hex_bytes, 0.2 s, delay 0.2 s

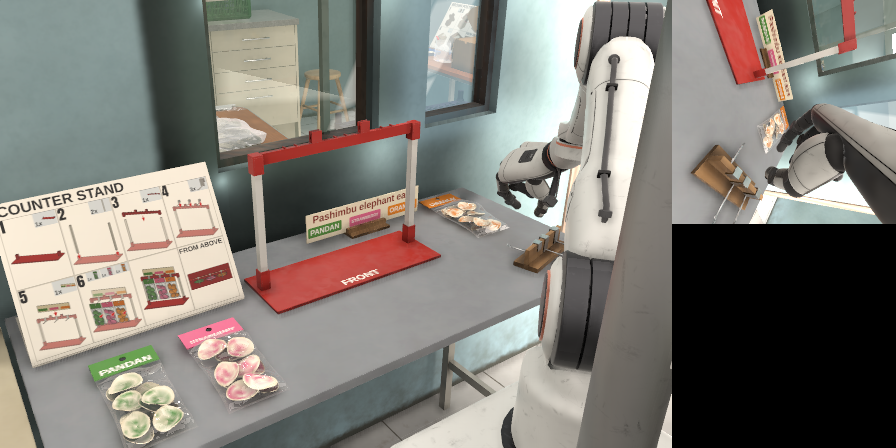R 435 585 1331, 36 80 47, -75 -5 66, 7, tips 30 39 177, 30 93 178, 8 41 125, -13 47 96, -28 48 87. Base. Camera 722, 0 43 90, 100 1 0

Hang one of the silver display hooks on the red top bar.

7F175F8C080081E7D9F1A8008008008008008008008097D8800800800800800800800800800
